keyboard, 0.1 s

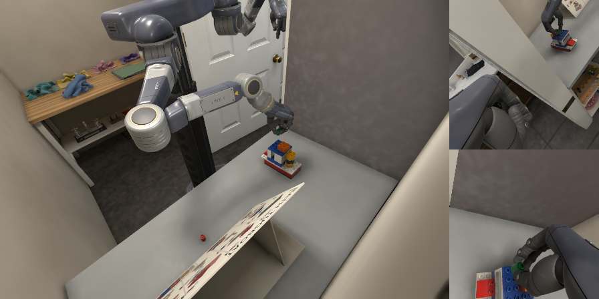R 136 499 619, -1 100 0, 98 1 22, 6, tips 15 34 124, 24 56 126, 6 54 125, -10 42 56, -22 42 51. L 203 302 1046, 1 100 0, -33 0 95, 0, tips 21 -44 80, 17 -48 125, 6 -43 75, -10 -41 66, -23 -38 59. Base. Camera 651, -9 67 73, 99 13 0

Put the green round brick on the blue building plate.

R> x6
